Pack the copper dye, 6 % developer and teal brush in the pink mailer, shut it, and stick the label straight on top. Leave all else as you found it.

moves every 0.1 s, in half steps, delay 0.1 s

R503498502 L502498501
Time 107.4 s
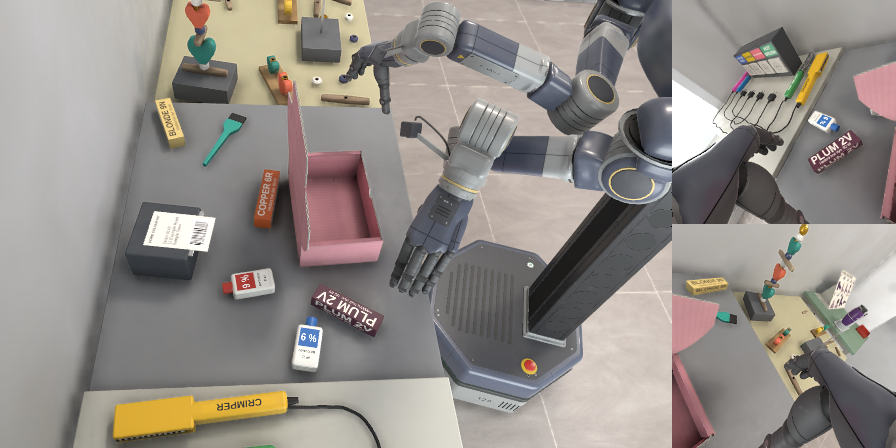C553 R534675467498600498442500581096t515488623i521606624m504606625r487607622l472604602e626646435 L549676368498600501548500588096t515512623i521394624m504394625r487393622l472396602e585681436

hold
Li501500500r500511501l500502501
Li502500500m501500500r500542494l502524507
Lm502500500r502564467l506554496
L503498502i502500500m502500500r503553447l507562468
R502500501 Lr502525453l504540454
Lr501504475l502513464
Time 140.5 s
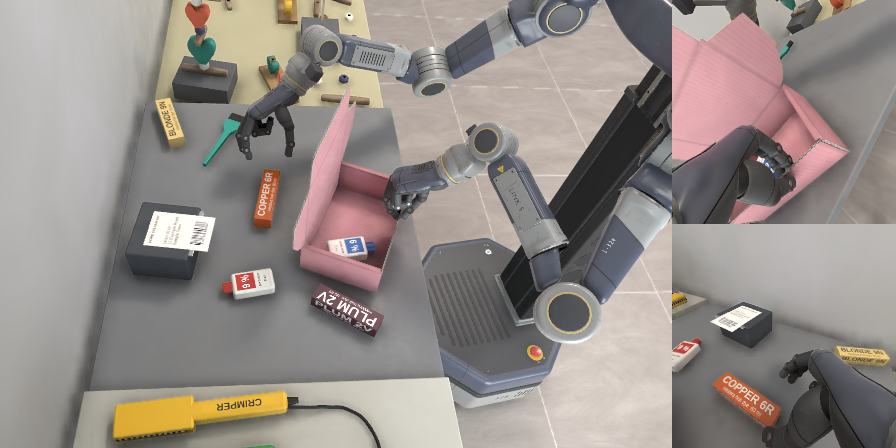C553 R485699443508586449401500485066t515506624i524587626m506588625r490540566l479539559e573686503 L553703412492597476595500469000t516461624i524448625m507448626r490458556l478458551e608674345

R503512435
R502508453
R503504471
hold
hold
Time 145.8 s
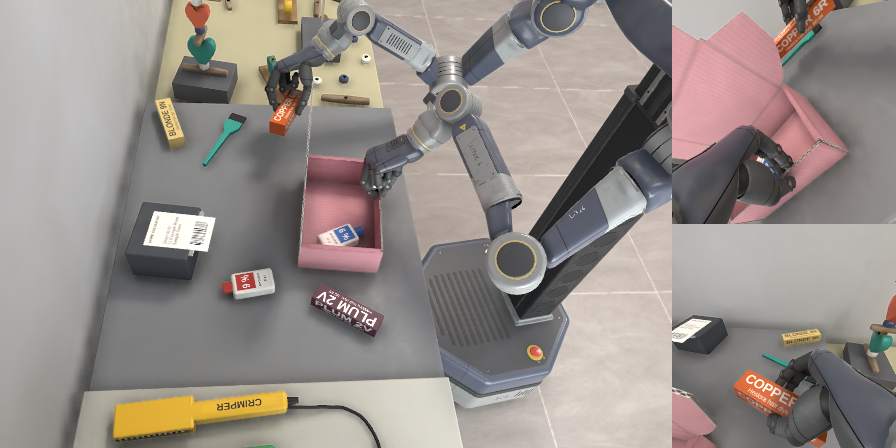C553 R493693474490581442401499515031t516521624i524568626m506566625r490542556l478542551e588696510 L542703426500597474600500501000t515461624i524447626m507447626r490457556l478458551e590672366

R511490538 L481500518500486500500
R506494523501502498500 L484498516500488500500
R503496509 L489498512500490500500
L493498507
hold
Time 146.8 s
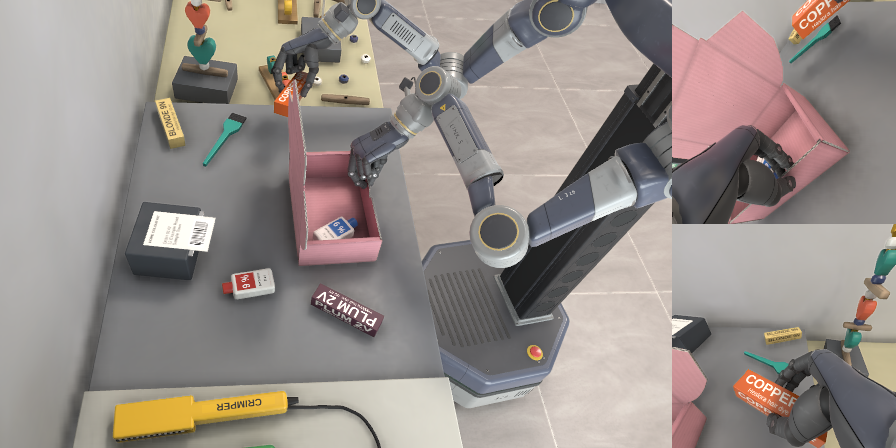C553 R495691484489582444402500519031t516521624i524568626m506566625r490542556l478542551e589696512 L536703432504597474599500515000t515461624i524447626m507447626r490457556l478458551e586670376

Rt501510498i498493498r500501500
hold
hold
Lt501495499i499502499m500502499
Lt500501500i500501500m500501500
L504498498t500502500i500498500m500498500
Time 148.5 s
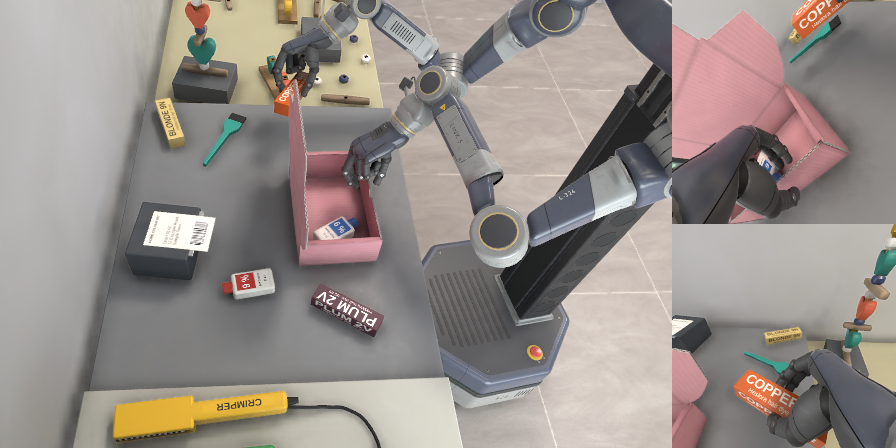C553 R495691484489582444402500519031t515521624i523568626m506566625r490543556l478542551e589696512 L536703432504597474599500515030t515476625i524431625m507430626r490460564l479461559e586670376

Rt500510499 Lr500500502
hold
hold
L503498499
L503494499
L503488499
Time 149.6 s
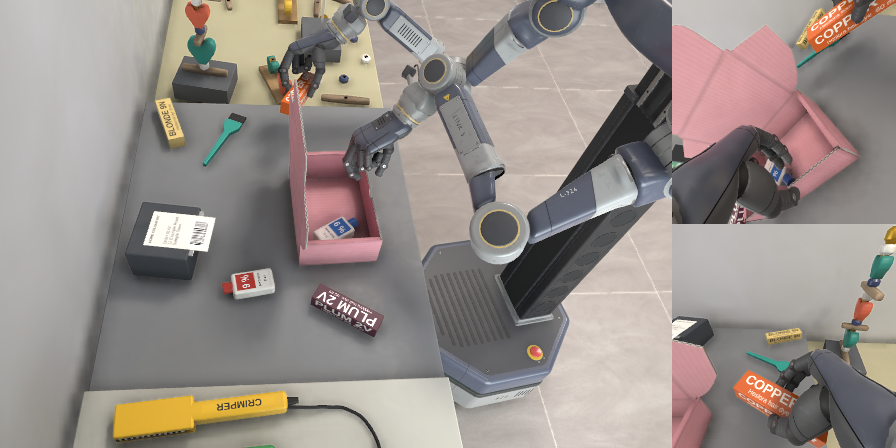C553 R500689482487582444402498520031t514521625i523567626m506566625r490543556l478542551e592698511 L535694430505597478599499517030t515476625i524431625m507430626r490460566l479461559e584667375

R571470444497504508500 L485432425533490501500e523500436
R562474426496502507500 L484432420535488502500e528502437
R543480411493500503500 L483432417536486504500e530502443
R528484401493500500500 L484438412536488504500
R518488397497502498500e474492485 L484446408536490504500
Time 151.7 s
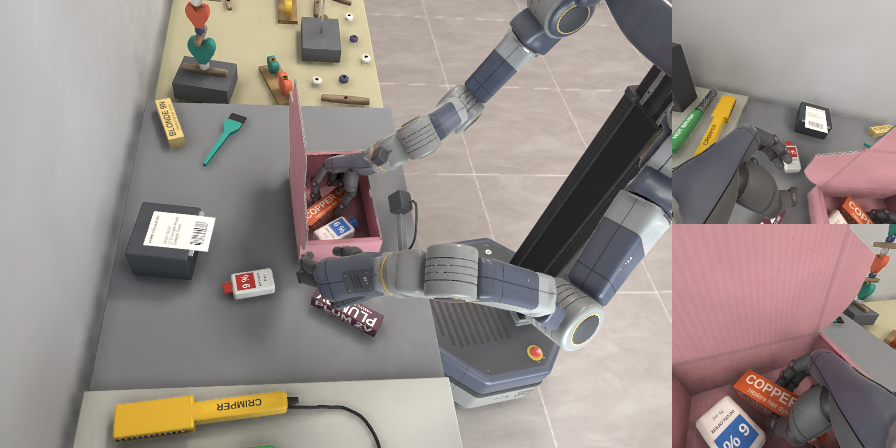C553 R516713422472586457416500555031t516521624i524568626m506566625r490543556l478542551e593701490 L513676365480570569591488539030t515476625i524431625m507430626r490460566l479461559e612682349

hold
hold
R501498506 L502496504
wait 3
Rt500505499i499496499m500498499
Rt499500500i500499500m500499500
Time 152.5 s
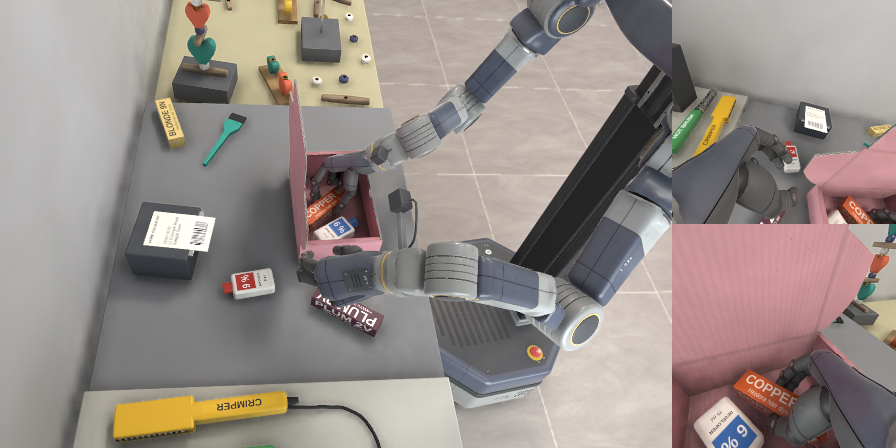C553 R516713423472586457416500555031t516521624i524568626m506566625r490543556l478542551e594701490 L513675366480570569591488539030t515476625i524431625m507430626r490460566l479461559e612682349

Rt500499500i500502500m500502500
Rt501498500i500503500m500503500
Rt501497500i500504500m500505500
Rt500493500i500509500m500510500r500499502l500499501
Rt500496500m500509500r500499504l501497503
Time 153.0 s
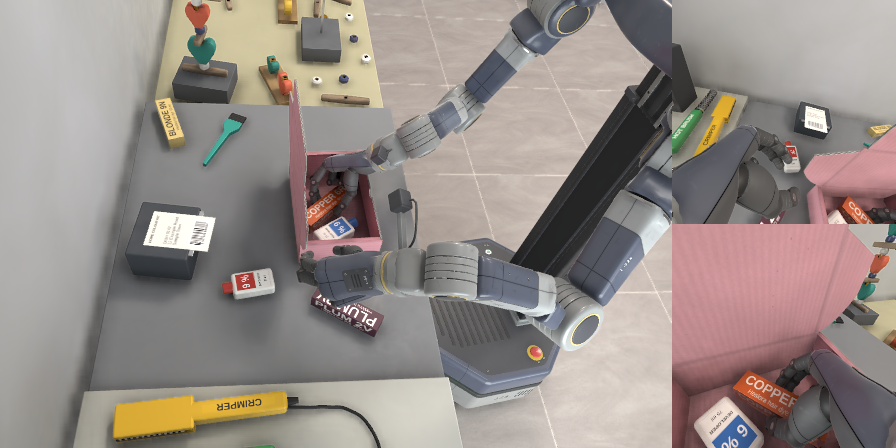C553 R516713423472586457416500555038t516518625i524571626m506570625r490543556l478542551e594701490 L513675366480570569591488539030t515476625i524431625m507430626r490460566l479461559e612682349

Rt500499500l501498505
Ri500501500r500499506
Ri500500499r500499505l500500502
Ri500499499r500499505l500500502
Rr500500502
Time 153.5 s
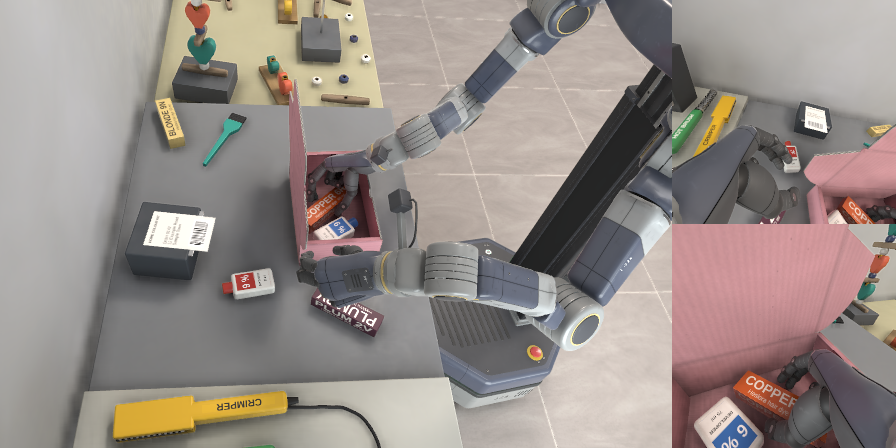C553 R516713423472586457416500555047t515515625i524578626m506578625r490541563l479539556e594701490 L513675366480570569591488539030t515476625i524431625m507430626r490460566l479461559e612682349

Rr500500502l500500502
R502498501
R502494501l501500502
R502488501
R501474503
R501456503l500500501
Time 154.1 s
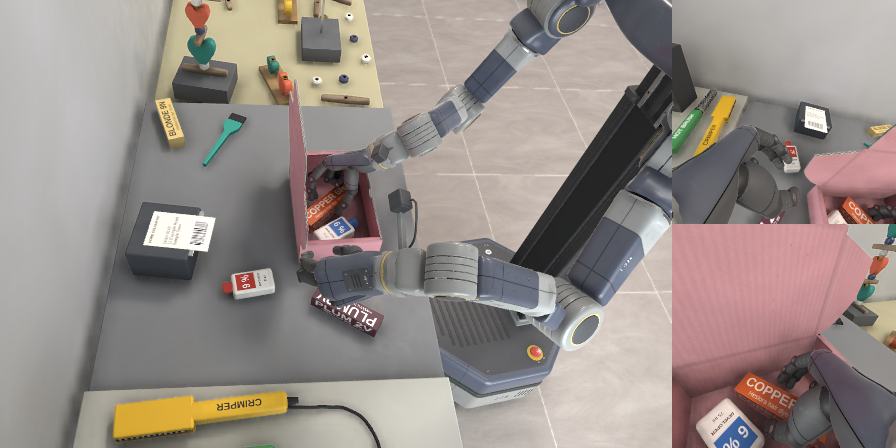C553 R516711423472586457416500555047t515516625i524577625m506578625r490540566l479539559e593701490 L513675366480570569591488539030t515476625i524431625m507430626r490460566l479461559e612682349

R502438501
R501422503
R502426526499494502500
R503446567495486504500
R501468597494484506500 L502498504
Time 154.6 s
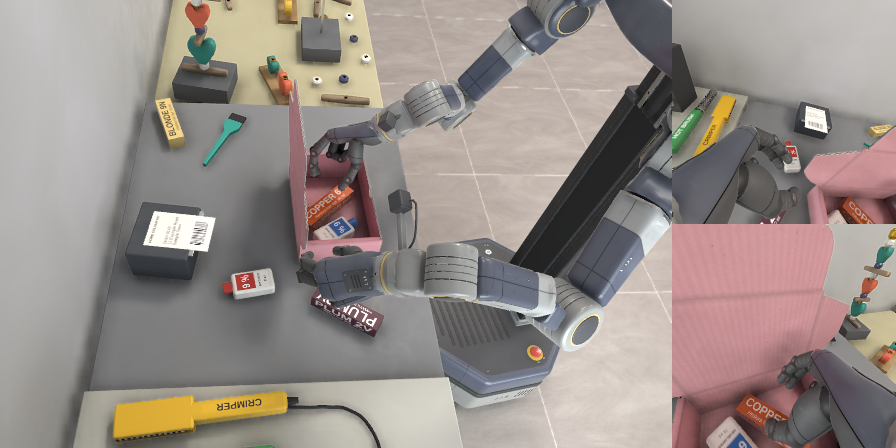C553 R516693427473585456415500552047t515516625i524577625m506578625r490540566l479539560e587697488 L513676365480570569591488539030t515476625i524431625m507430626r490460566l479461559e612682349

R498484607497488508500e550526555
R491496607499490509500
R479504604497490508500
R463506598498488506500
R446508589500486507500
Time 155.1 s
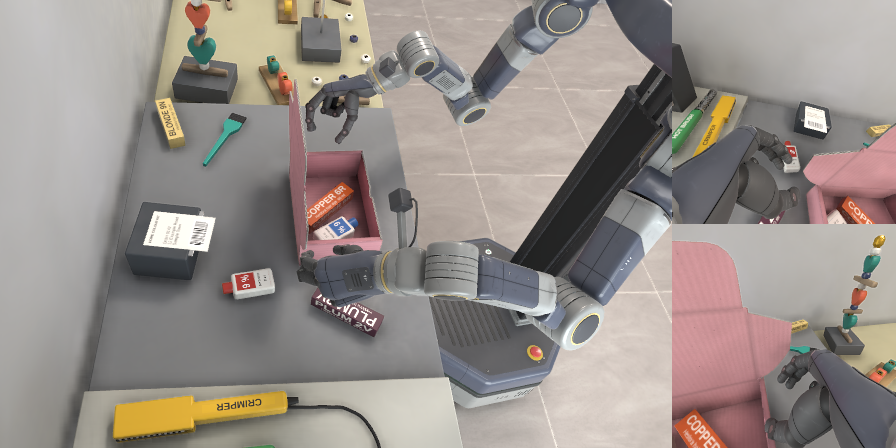C553 R513691455472582450409495542047t515516625i524577625m506578625r490540566l479539560e600703500 L513675366480570569591488539030t515476625i524431625m507430626r490460566l479461559e612682349

R430508573500484507500
R415508556499484504500
R405510535499484504500
R398510512500486507500e434464523
R399512493500486507500e431458517
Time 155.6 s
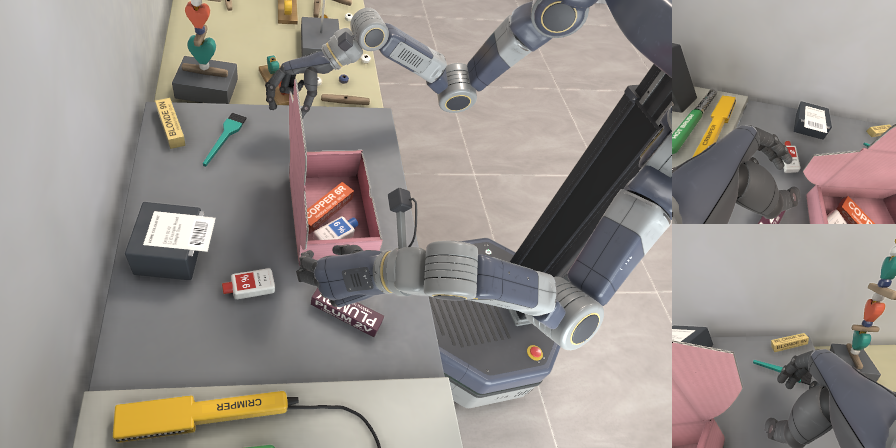C553 R490694471477580445404491527047t515516625i524577625m506578625r490540566l479539560e593700507 L513675366480570569591488539030t515476625i524431625m507430626r490460566l479461559e612682349

R404516482500488507500e433456503
R411522479500490507500
R418528489501490506500
R433530499501492506500
R451530508501496506500
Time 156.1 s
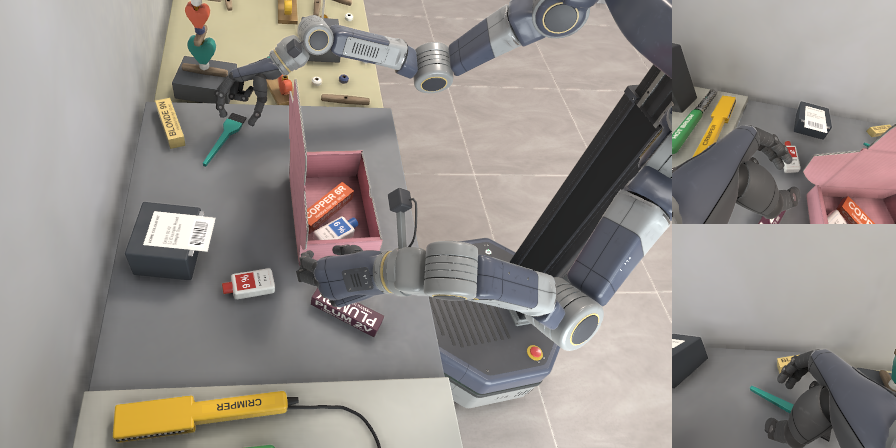C553 R466699468479579443402486517047t515516625i524577625m506578625r490540566l479539560e576688509 L513675366480570569591488539030t515476625i524431625m507430626r490460566l479461559e612682349

R466526511502496504500
R480518508
R491510506
hold
hold
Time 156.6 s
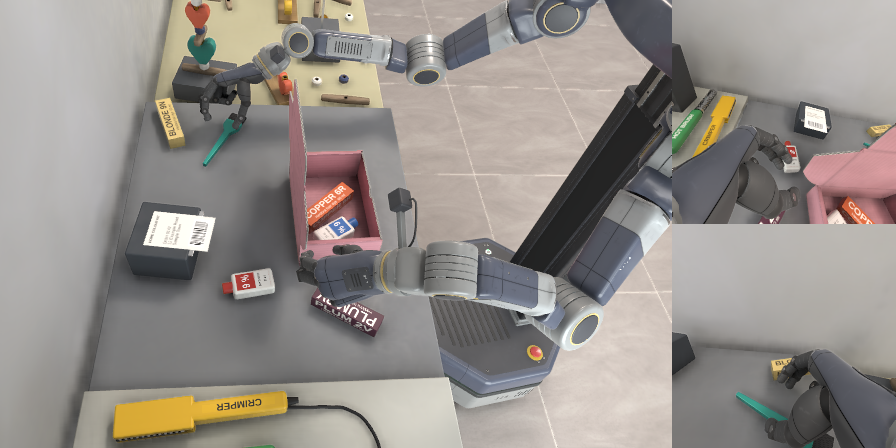C553 R457705471478579443402483514047t515516625i524577625m506578625r490540566l479539560e571682508 L513675366480570569591488539030t515476625i524431625m507430626r490460566l479461559e612682349

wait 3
R504500498
hold
hold
R503498499
hold
Rt500505500i500496500m500495500
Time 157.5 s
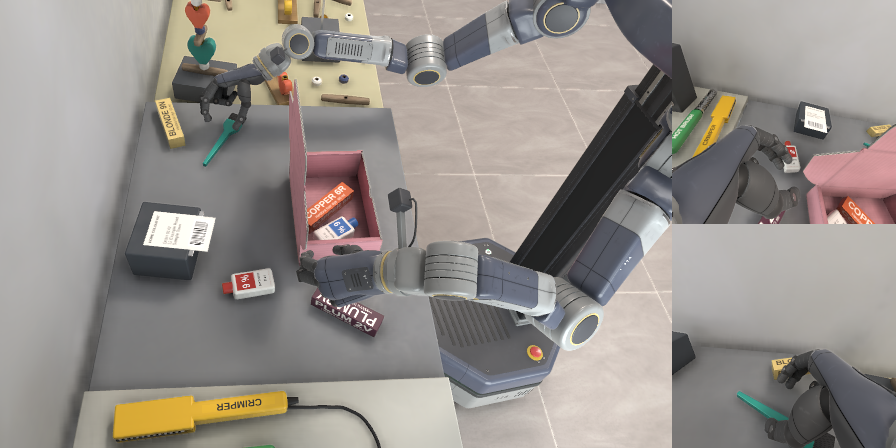C553 R457705470478579443402483514047t515516625i524577625m506578625r490540566l479539560e571683508 L513675366480570569591488539030t515476625i524431625m507430626r490460566l479461559e612682349

R502506501
R502514501t499505500i500496500m500495500
R503524499t499505500i500496500m500495500
R504532501t500504500i500496500m500495500
R503534502t500505500i500496500m500495500
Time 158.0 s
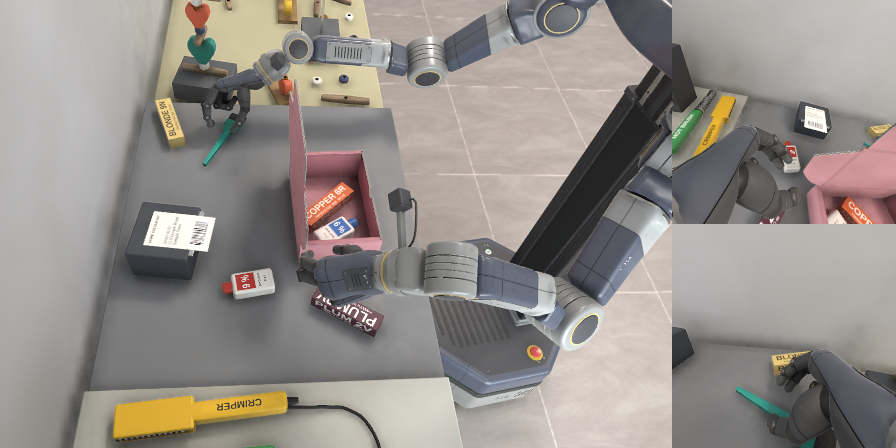C553 R457710470479579443402483514035t515522625i524572625m506571625r490540566l479539560e571683507 L513675366480570569591488539030t515476625i524431625m507430626r490460566l479461559e612682349

R502528501t500505500i500496500m500495500
R503522499t500505500i500496500m500495500
R503514499t500505500i500496501m500495500
Rt500505500i500496500m500495500
Rt499505500i500495500m500494500
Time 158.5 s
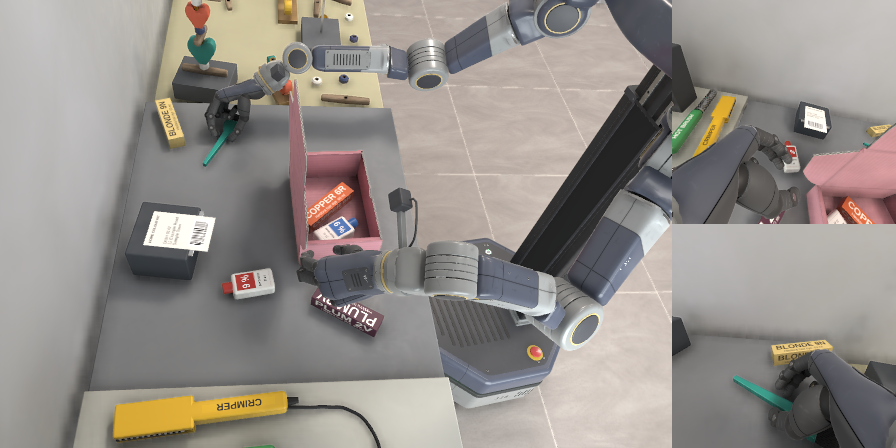C553 R457716471478579443402483514022t516528625i524566625m506564626r490540566l479539560e572684506 L513675366480570569591488539030t515476625i524431625m507430626r490460566l479461559e612682349

Rt498505500i500494500m500494500
Rt499505500i500495500m500494500
Rt499505500i500495500m500494500
Rt499500499i500494499m500499499
Ri500494500
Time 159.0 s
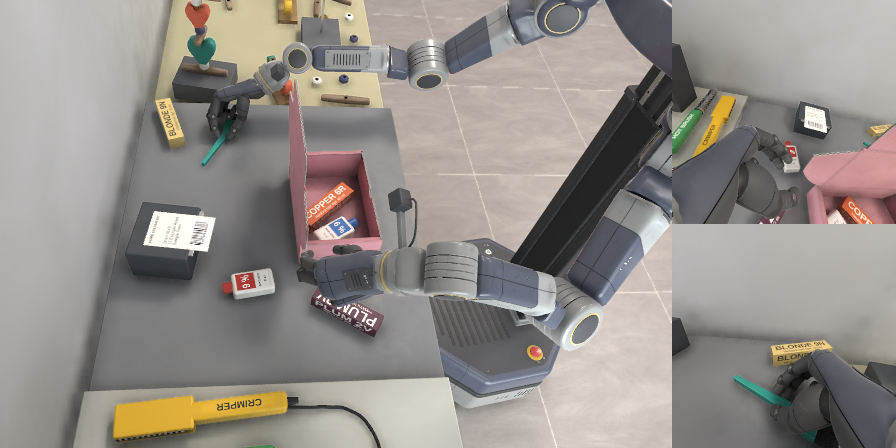C553 R457716471478579443403482514010t516533625i524558626m507559627r490540566l479539560e572684506 L513675366480570569591488539030t515476625i524431625m507430626r490460566l479461559e612682349

Ri500495500
Ri500495500
Rt500504499i499499499m499497499
R503502499t500509498i499498498m499495498r500500498l500500498
R503496499t501513497i498497498m499493498r500500497l501500497
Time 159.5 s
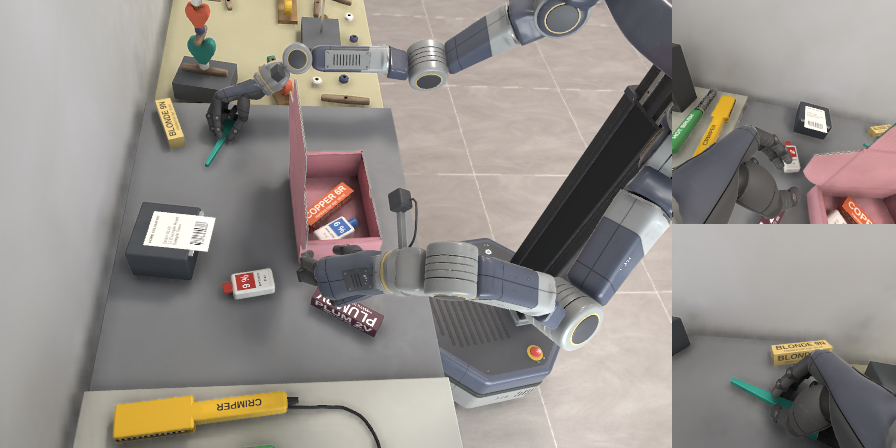C553 R457716471478579443402483514009t515533624i524553626m507560626r490540566l479539560e572684506 L513675366480570569591488539030t515476625i524431625m507430626r490460566l479461559e612682349

R504484501m499493497
R504470501t501508498m500494498r500500497l501501497
R503460499t499504499i500499500r500500497
R502456501m500493497l500500498
R502464501t498505498r500500497l500500498
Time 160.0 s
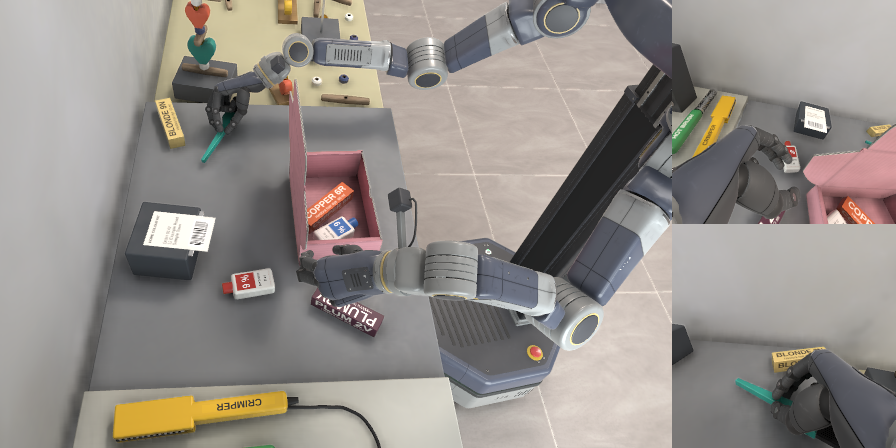C553 R457709470478579443402483514005t517536624i523551624m507560626r490540562l479540555e572684507 L513675366480570569591488539030t515476625i524431625m507430626r490460566l479461559e612682349

R502476501i500501500l500500498
hold
Rm500494497r500501497l500501498
hold
hold
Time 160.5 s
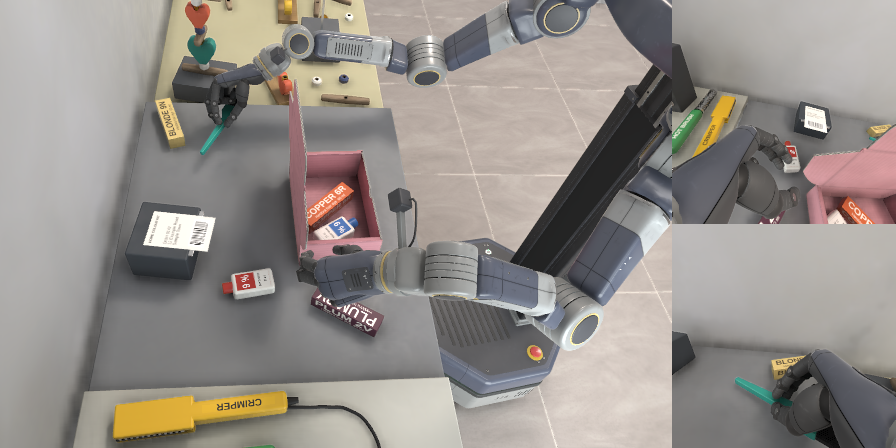C553 R457705471478579443402483514005t516535624i523552624m506559626r490541558l479540553e571683507 L513675366480570569591488539030t515476625i524431625m507430626r490460566l479461559e612682349

R511494505497500501500
R519492511496498502500t498506498r499501499l500501499
R531486518498498503500e524518518
R546480525497498505500e537528524
R565472536496498507500
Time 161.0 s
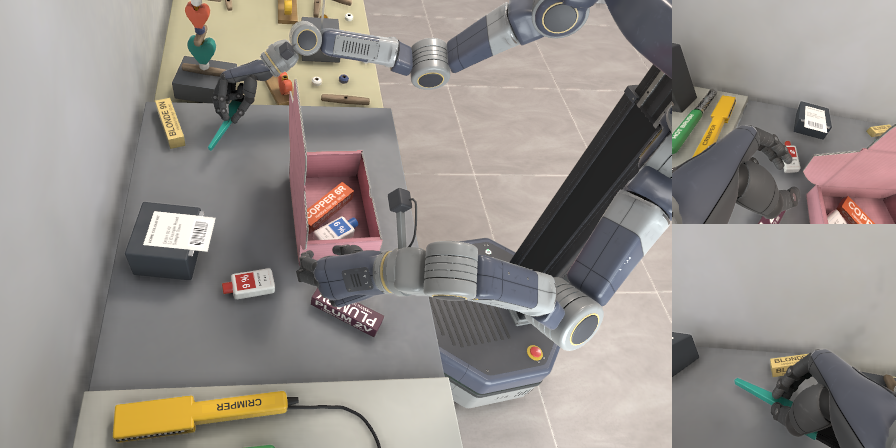C553 R462703474477578441403481513006t516535624i523552624m507559626r490542556l478542551e574686510 L513675366480570569591488539030t515476625i524431625m507430626r490460566l479461559e612682349

R579466540494498506500t498507498r500501500
R585462542496500502500t498509497m499493497
R589460540497504501500t498510497i500499500r500501499
R592460535497504501500
R595460527500506500500
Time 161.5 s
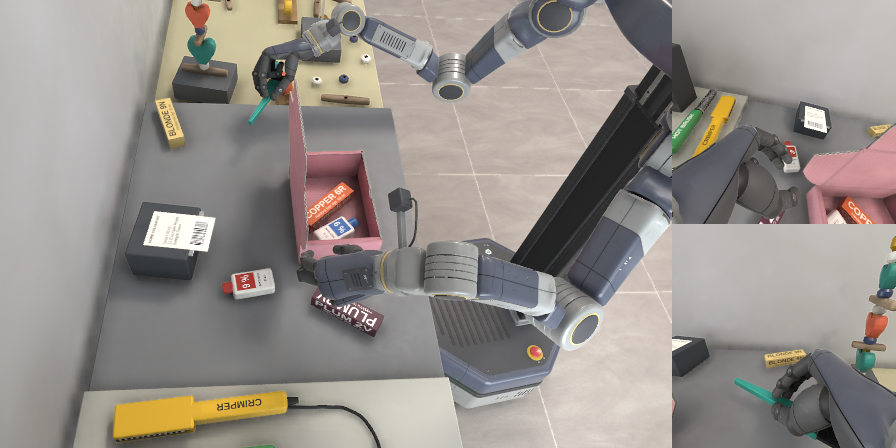C553 R482695483474575439404478515005t515535624i523552625m506559626r490543556l478542551e591697514 L513675366480570569591488539030t515476625i524431625m507430626r490460566l479461559e612682349

R597464514501506498500m500492496
R598470498501506496500
R592482470
R583496444
R567506422499498497500
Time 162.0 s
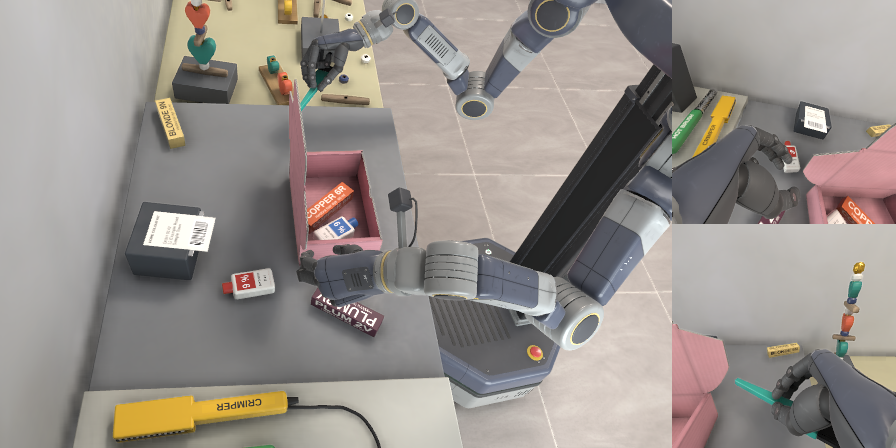C553 R508686485471575441404479521005t515536624i523552625m506559625r490543556l478542551e607705508 L513675366480570569591488539030t515476625i524431625m507430626r490460566l479461559e612682349

R551508409501496496500
R538506403499492497500t497507498m500492497
R529502402501492498500t497508498
R523494400501492498500t497507498i500501500
R520486398498492499500t498506498i501502500m499493497e467492507
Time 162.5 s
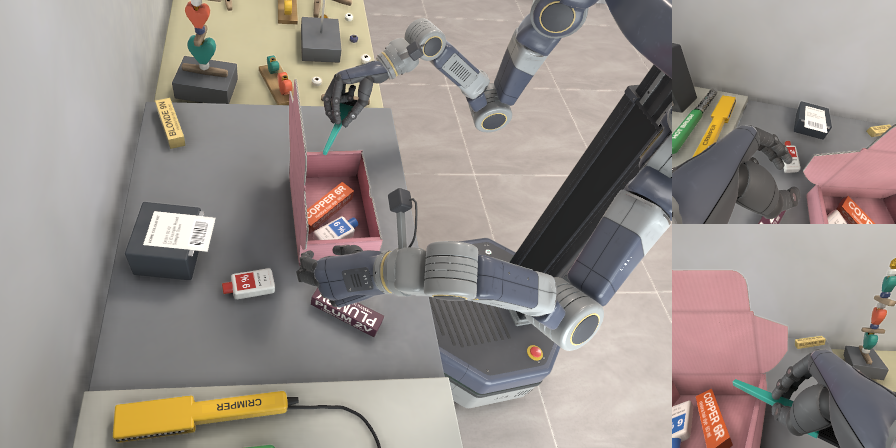C553 R521688460475576440403481517005t514535624i523551625m507559626r490543556l478542551e616707501 L513675366480570569591488539030t515476625i524431625m507430626r490460566l479461559e612682349

R515486397498492499500t499507498i500499500
R509492400501494498500t499506498
R497512404t499505499i499499500m500494498
R484532412500500500500t499504499r500500501l501500501
R473558432500506500500t500504499i500501500m500495498r500499502l501499502
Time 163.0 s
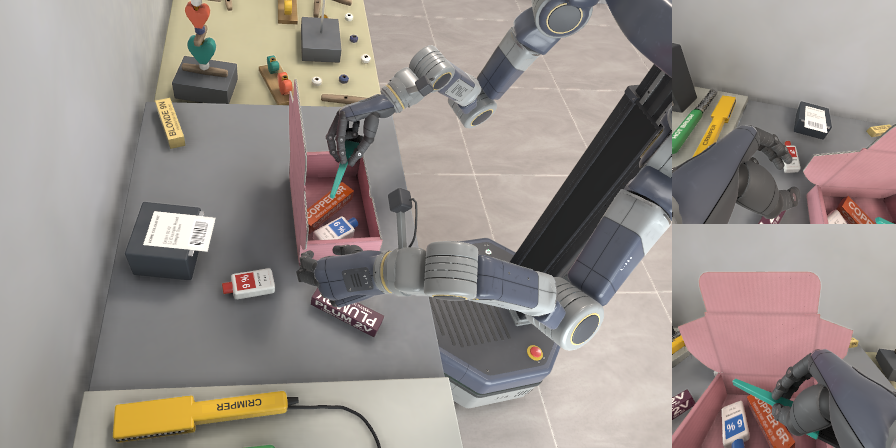C553 R523688429480577439402483511006t514535624i523551624m506559626r490543556l478542551e604705500 L513675366480570569591488539030t515476625i524431625m507430626r490460566l479461559e612682349

R468574455500508500500t500506498m500494497
R475570476500508500500t500507498i500499500l500500501
R486554493499506502500t500509497i500499499r500501499l500501499
R494536501t499507498
R499524504t499506498i500501500
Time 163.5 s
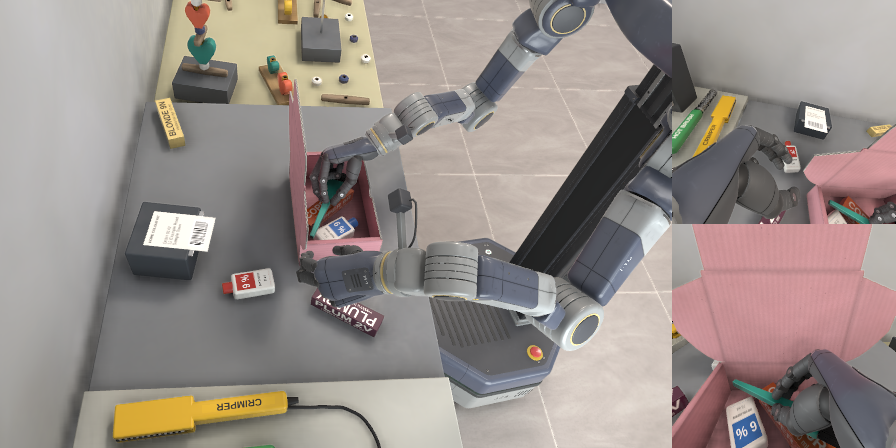C553 R516705419476577440403482516005t515535624i523551624m506559626r490542557l478542552e604705497 L513675366480570569591488539030t515476625i524431625m507430626r490460566l479461559e612682349

R499514504t499506498i500501500
R501506503t499504499i500501501
Rt499504499m500495498r500499501l501499501
R502500501
Rt500506498
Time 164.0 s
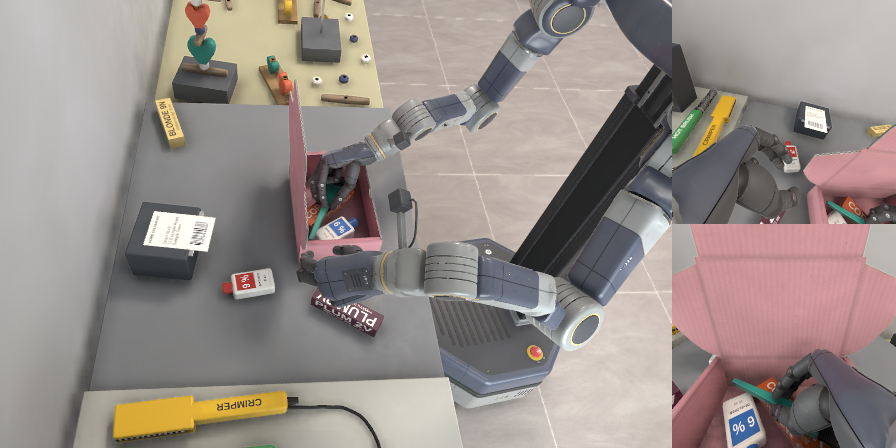C553 R516707419476576440403482517006t514534624i523551624m507559626r490542557l479541552e606705497 L513675366480570569591488539030t515476625i524431625m507430626r490460566l479461559e612682349

Rt500508498i500499500m499494498
Rr500501499
Rm499493497l500501499
Rt500504499m500496499 L498498503
Rt500499500i500501500m501500500r500499500l500500501 L491498503
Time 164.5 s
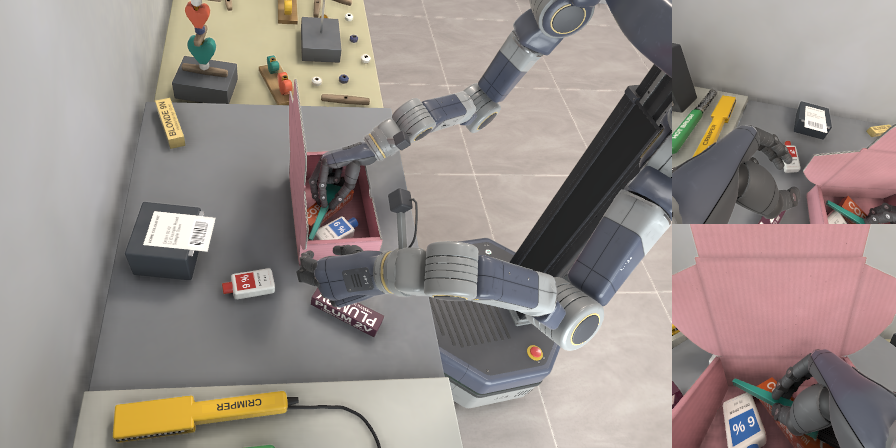C553 R516707419476576440403482517005t515535624i523551625m506559626r490543557l479541552e606705497 L513675366480570569591488539030t515476625i524431625m507430626r490460566l479461559e612682349

Rt500498500i500502500m501502500r500499501l500499501 L485498504
R501498503t500497500i500504500m500503500 L481498507
Rt500496499i500505500m500504499 L479498506
Rt500492500i500511501m500507500r500500502l501500501 L482498505
Ri500514501m500508500l500500502 L488498504500502500500
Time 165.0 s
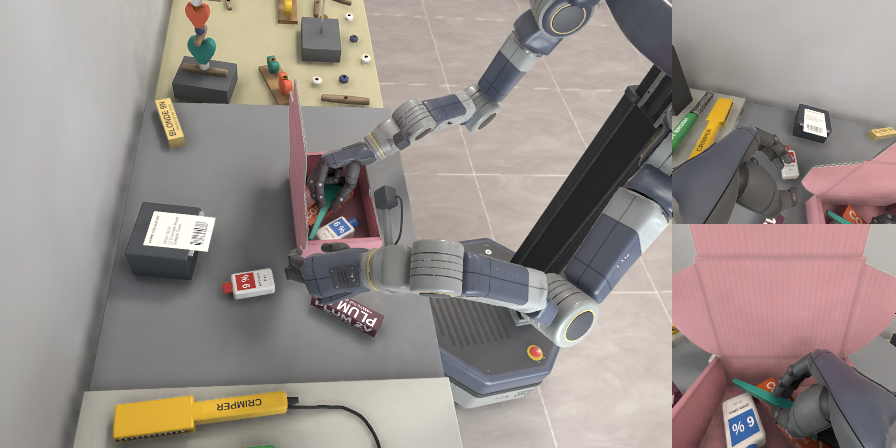C553 R516707419476577440403482517013t515531624i523555624m507563626r490542558l478541553e606705497 L508675367480570569591488539030t515476625i524431625m507430626r490460566l479461559e609680350

Ri501512501m500505500l501498503
R502494501r500500502l501497503
R502486501l501498503
R502472501i500501500r500500502l500500502
R502456501r500500502l500500502
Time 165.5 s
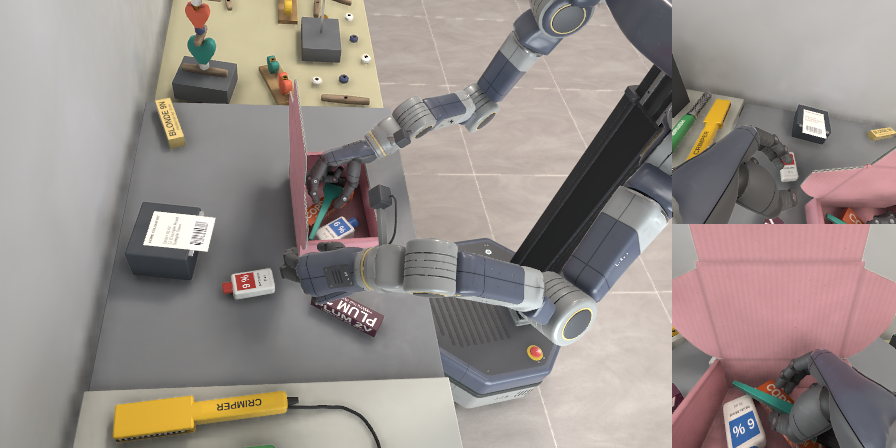C553 R516705419476577440403482517029t514525624i524569626m507569626r490541561l479538557e605705497 L507675367481570569592488538030t515476625i524431625m507430626r490460566l479461559e607679350

R503442517e472492506
R504438544496502499500r500500502l500500502e488496514
R503442572492502497500r500500502
R502450590492500494500l500501501
R496458600491498489500r500499501
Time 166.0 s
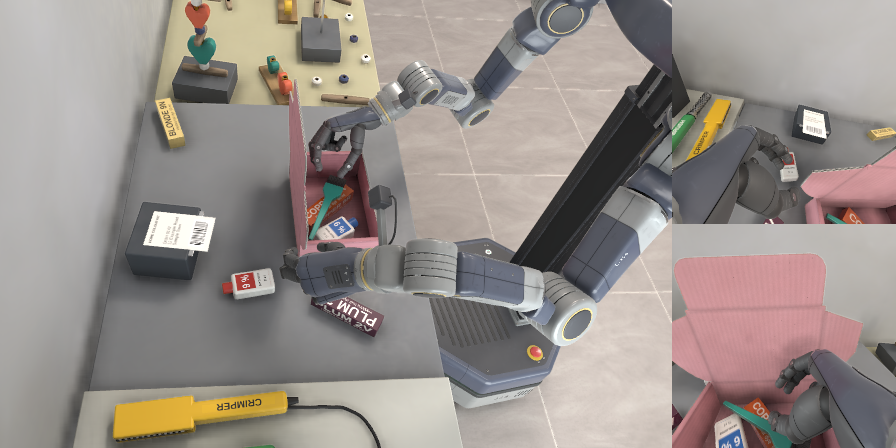C553 R516690431476575438403484518030t514525624i524569626m507569626r490541564l479538559e602704499 L507675367481570569592488538030t515476625i524431625m507430626r490460566l479461559e607679350

R487464602491496484500r500499501
R480464602493496486500
R472464599494496484500
R459468590494496484500r500500501e441466545
R444474580493496486500
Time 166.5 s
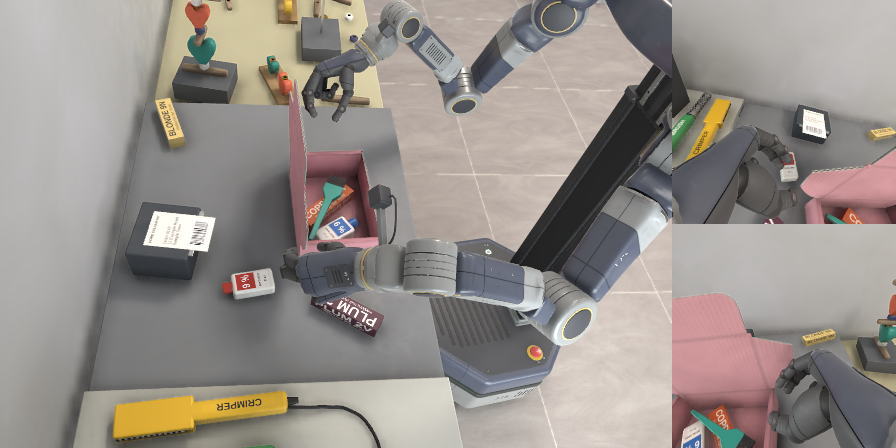C553 R511680458488572432401499516030t514525624i524569626m507569626r490540565l479539559e597701507 L507675367481570569592488538030t515476625i524431625m507430626r490460566l479461559e607679350

R435482558493496486500
R434484523493498488500
R448488499497498491500
R465492491
R483494493499500497500
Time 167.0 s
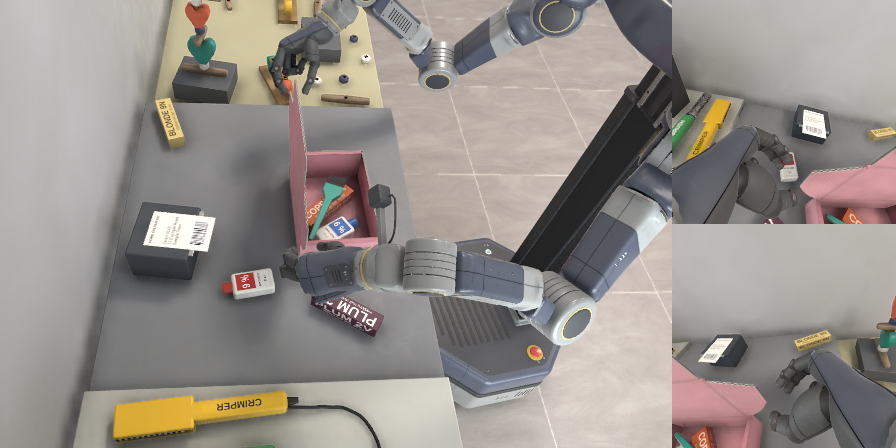C553 R495676467499569428401512512030t514525624i524569626m507569626r490540566l479539559e581690514 L507675367481570569592488538030t515476625i524431625m507430626r490460566l479461559e607679350

hold
hold
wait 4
R502498501 L503500499
hold
hold
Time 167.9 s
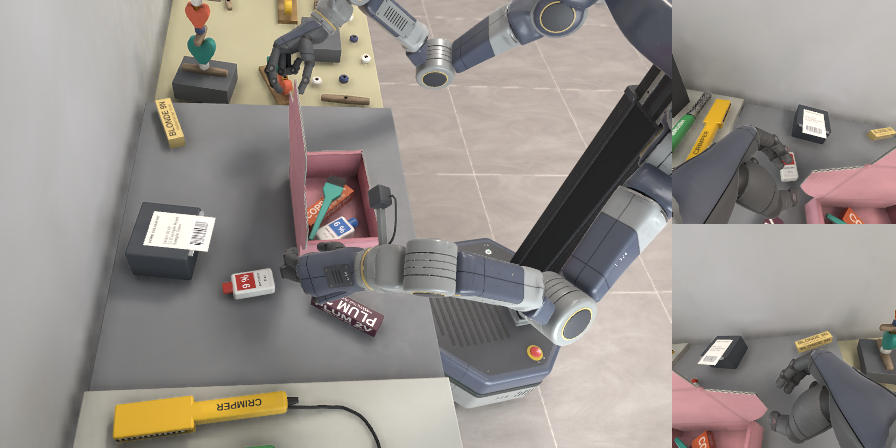C553 R494675467500569428402512512030t514525624i524569626m507569626r490540566l479539559e579688514 L507675367481570569592488538030t515476625i524431625m507430626r490460566l479461559e607679350

R502500501 L501498498
hold
R501500498t501505500i500495500m500495500 L502498501t500494499i500504500m499505499
R502498489502500501500i500494500m500494500 L502498511i500505500m499506499
R503498478t500505500i500494500 L502498523500498500500t500494500m500506500
R504500462t500504500i500494500m500494500 L497498537t500496500i500505500m500505500
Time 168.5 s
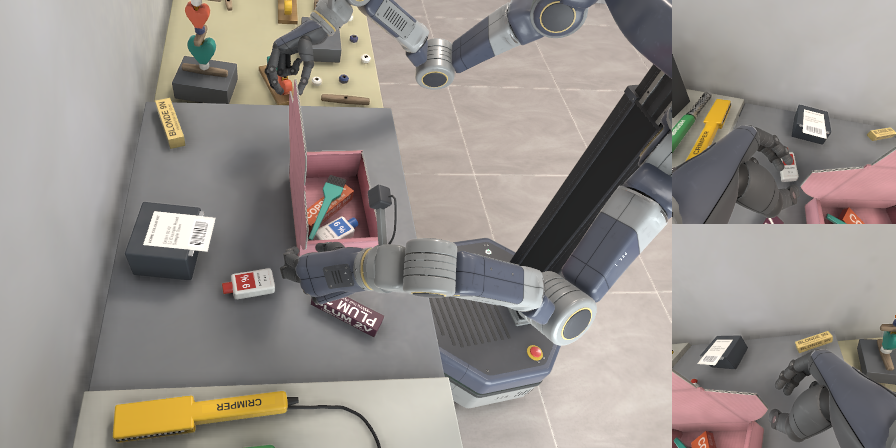C553 R494676466500569428402512512023t515528624i524565626m507565626r490540566l479539559e578688513 L507675367481570569592488538023t515472624i524434625m506434625r490460566l479461559e607679350

R506500451t500504500i500494500m500494500 L495498547i500505500m500505500
R507498457t500504500i500494500m500494500 L496498543t500496500i500505500m500505500
R508498469t500504500i500494500m500494500 L498500532t500496500i500505500m500505500
R507500483t500504500i500494500m500494500 L501500517t500496500i500505500m500505500e500500500
Rt500505500i500493500m500494500 L503498507t500496500i500505500m500505500
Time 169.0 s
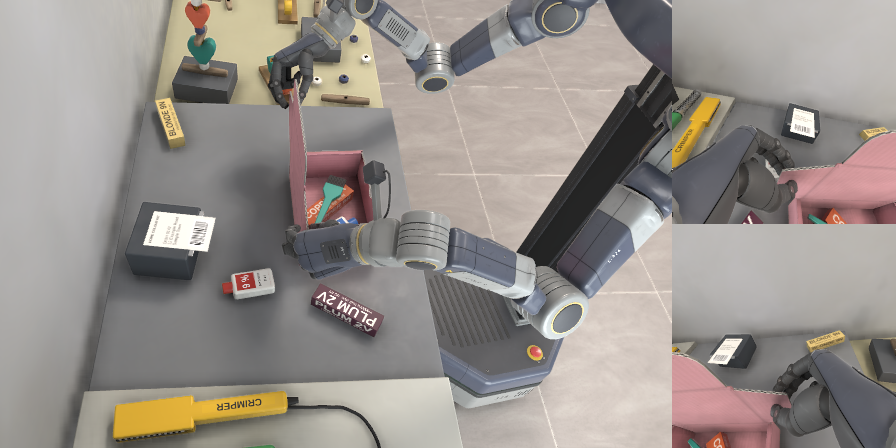C553 R495676455499570428401512512008t515534624i524557626m507557626r490540566l479539559e577689509 L505675378480570569591488539010t515466624i524441625m506441625r490460566l479461559e606681353

Rt500505500m500495499 Lt500496500i500505500m500505500
R502498501t500504498i499497498m499497498 Lt500495500i500505500m500501500
Rt501511496i498495497m499494496r500500498l500500498 Lt500496498i499502499m500503498
Rt502518492i498493496m499491494r500500497l501500497 Lt501489496i498504498m499506497r500500498l500499499
Rt503519493m499490495 Lt502483493i498506497m499510495r500500497l501500497
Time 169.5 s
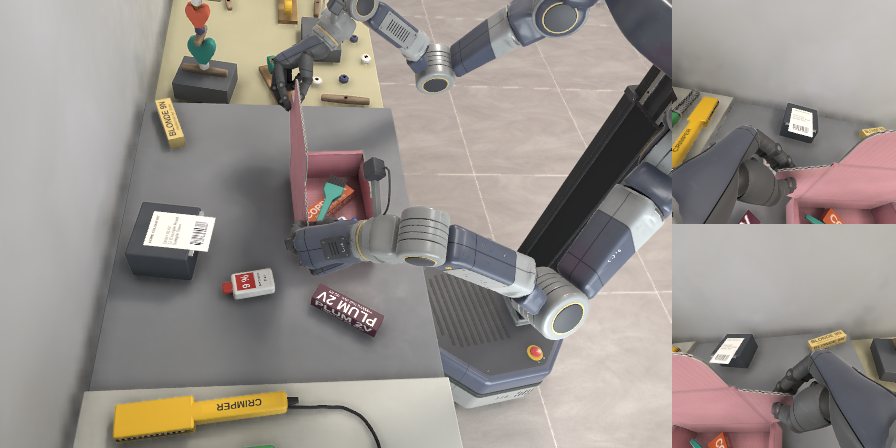C553 R495676454499570428401512512000t515536624i523550625m506553626r490540566l479539559e577689509 L505675378480570569591488539002t515463625i524448625m506444626r490460566l479461559e606680353

R502498501500502500500m499490495r500500497l501501497 Lt502482493i498507497m499511495
R505498503500506500500i498493497r500500497 L506498499500494500500t502482493i499507497m499511494r500500497l501500497
R509498501500512500500l500500498 L507498500500486500500r500500497l500500497
R513498502500524500500r500500497l500500498 L513500502500476500500
R516498501501532498500 L517500504500468500500r500500497l500500498
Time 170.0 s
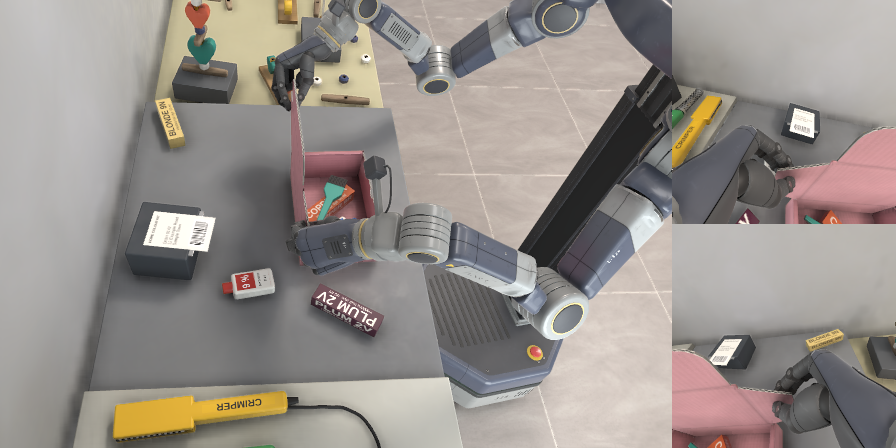C553 R495676454496570428402512517000t515538624i523550624m507553625r490540561l479540555e578690509 L506675379477570568589488543000t515461624i523449624m505446625r491460561l479461555e607682353

R520498499501538498500r500500497l500501498e514512490 L518500505500462500500
R520498499500540500500 L519500508500460500500r499499497l500499498
R519498496499540502500i498494498m498488494r499501498l500501498 L519500511500460500500
R522498493500540500500 L518500512501460498500
R524500489500538500500 L518500517501462498500m500513494r500499499l500499499
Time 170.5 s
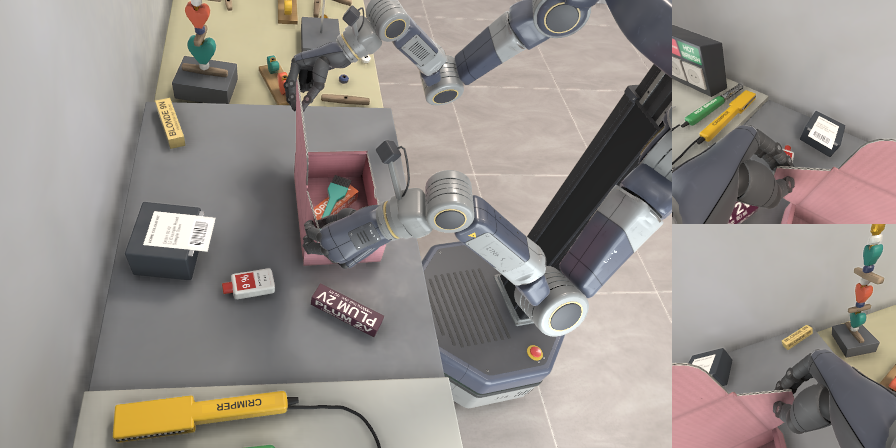C553 R498676455474570433412512547000t514538624i523549624m507554626r491540558l479541552e583694505 L509675379456569557572488569000t514461624i523450624m505444626r490459558l479461553e611688358

R523500487500536500500m498486492r500501499l500501499 L518502519500464500500
R524500482501534498500 L519502525500466500500e489504519
R526502476501530498500 L518502531501470498500t505484494m500514493r500499499l500499499
R525502473500526500500t505516494r500501499 L516502534501474498500
R524504471499524502500 L514504536502476501500
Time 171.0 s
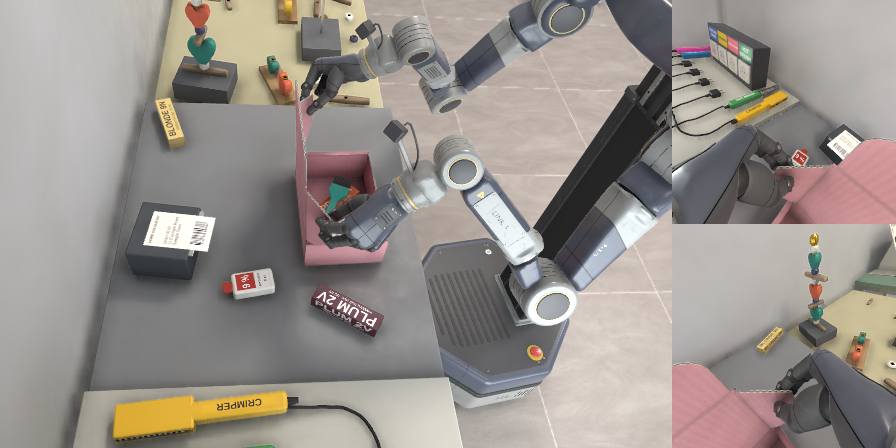C553 R503675453452570447434512575000t513539623i523550625m506554626r490542557l478542551e583695498 L513675382439569538543488590000t514460623i523449624m505444626r490458557l478459551e609690364

R522504471499522502500i499492496m499489494r500501499 L513504535501478503500
R522504471498518503500 L513504535501482503500t502483493i498508496m499509495r500499500
R522508474497512505500t503517493m500491495 L514508533501488506500
R523512477496508507500 L516512530502492508500
R527516482496506509500 L519516525502494511500t500483493i497510496m499507497
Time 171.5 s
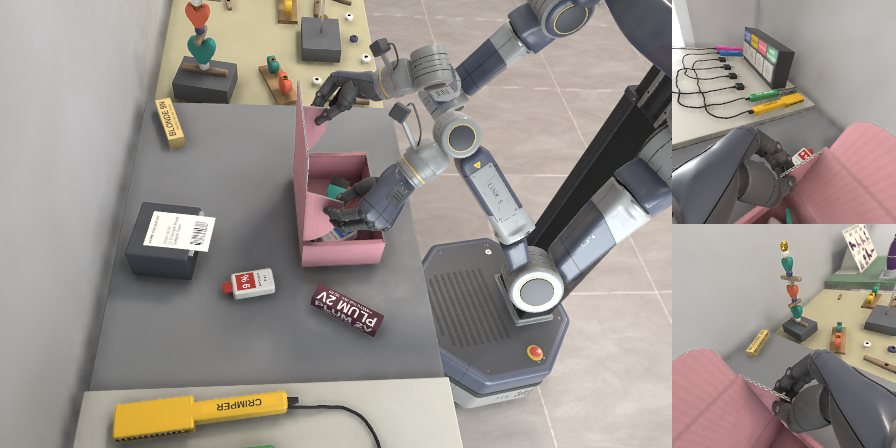C553 R509676447438566458453511587000t516538624i525551625m505551624r490543556l478542551e583695491 L517676390429566524522488597000t517461624i524447624m507448624r490457556l478458551e607691371

R527520489496504514500t501518493i496490496m499493497e534520511 L523520520500496514500
R529526493496504517500 L525526517501498517500
R529530496496504517500 L526530515502498518500
R526534498494504516500 L523534513501498517500
R523536498494504516500 L519534511501496517500
